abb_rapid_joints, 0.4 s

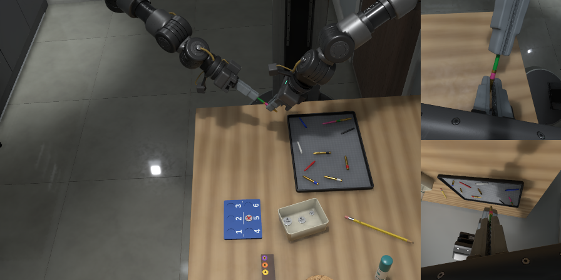R joints 86 45 -102 108 -24 9 -134, 534 -87 147, 14 81 -57, -91 -12 -39, 3. L joints 103 11 -124 89 -23 24 -101, 544 -33 121, -10 -57 -82, -98 17 0, 6. Torso joints 690. Camera 1509 87 1106, -62 -21 -75, -20 97 -10
T_ROB_R: MoveAbsJ [85.9,44.7,-101.7,108.5,-24.1,9.4,-134.5], vmax, fine, tool0;
T_ROB_R: g_MoveTo 3.5;
T_ROB_L: MoveAbsJ [102.9,11.0,-123.9,88.5,-23.5,23.9,-100.8], vmax, fine, tool0;
T_ROB_L: g_MoveTo 5.9;
Set_torso [689.5];

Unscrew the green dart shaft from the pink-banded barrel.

T_ROB_R: MoveAbsJ [88.6,44.2,-105.9,108.6,-21.3,9.7,-162.5], vmax, fine, tool0;
T_ROB_R: g_MoveTo 18.5;
T_ROB_L: MoveAbsJ [103.0,11.0,-123.8,88.6,-23.5,24.0,-100.7], vmax, fine, tool0;
T_ROB_L: g_MoveTo 0.0;
Set_torso [688.5];
